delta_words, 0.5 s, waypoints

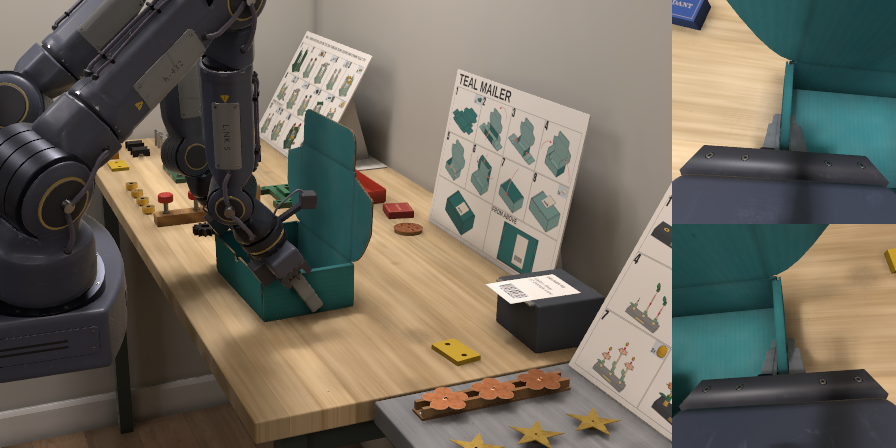R -37 618 1428, 50 84 23, 41 0 -91, 9. L -126 609 1635, 52 82 23, 41 0 -91, 9. Base. Camera 640, 0 33 95, 100 0 0

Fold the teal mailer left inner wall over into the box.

R right 2 down 6 away 1 tipaway 1 cw 1 tipright 1 close 9 L left 1 down 5 away 2 tipaway 0 open 4 B500500500
